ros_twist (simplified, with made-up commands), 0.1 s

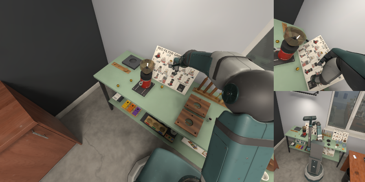R 600 345 313, 4 0 -100, 84 54 3, 23, tips 15 20 125, 15 73 125, 6 44 74. Base. Head 37 54. Camera -2 216 861, 47 35 -81, 60 -80 0

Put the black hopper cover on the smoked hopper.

twist: {linear: {x: 0.002, y: -0.231, z: -0.060}, angular: {x: 0.00, y: 0.02, z: -0.40}}
gripper: {position: 0.024}
thumb: {thumb_x: 0.000, thumb_y: 0.000, thumb_z: 0.000}
index: {index_x: 0.000, index_y: 0.000, index_z: 0.000}
middle: {middle_x: 0.000, middle_y: 0.000, middle_z: 0.000}
cmd_vel: {linear: {x: 0.000, y: 0.000}, angular: {z: 0.00}}
head: {pan: 0.00, tilt: 0.00}
